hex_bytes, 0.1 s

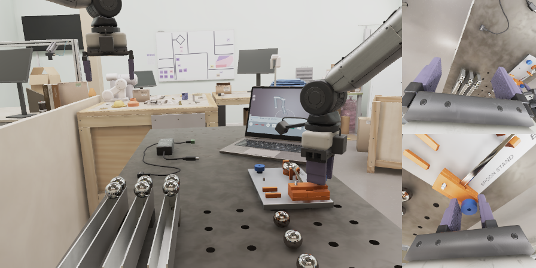R 252 247 645, 0 100 0, 63 0 78, 33. L -233 20 808, 0 100 0, 97 0 24, 94. Base. Camera 1262, -1 22 98, 100 4 0

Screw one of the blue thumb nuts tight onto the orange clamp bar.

8008008007FE80355DA57800800800800800800000800800800
